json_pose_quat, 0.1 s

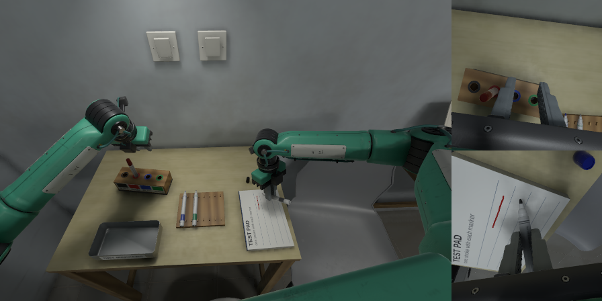R 467 -244 807, -28 -12 -95, 42 -91 -1, 13. L 657 161 936, 42 -10 -90, -23 -97 0, 30. Base. Head -11 46. Camera 135 -16 1416, 68 -14 -72, -20 -98 0
{"right": {"position": [0.467, -0.244, 0.807], "rotation": [0.030, 0.965, 0.212, -0.151], "gripper": 0.013}, "left": {"position": [0.657, 0.161, 0.936], "rotation": [0.026, 0.969, -0.111, 0.218], "gripper": 0.030}, "base": [0.000, 0.000, 0.000], "head": [-0.201, 0.800]}

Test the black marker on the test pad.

{"right": {"position": [0.457, -0.243, 0.804], "rotation": [0.030, 0.965, 0.211, -0.151], "gripper": 0.000}}
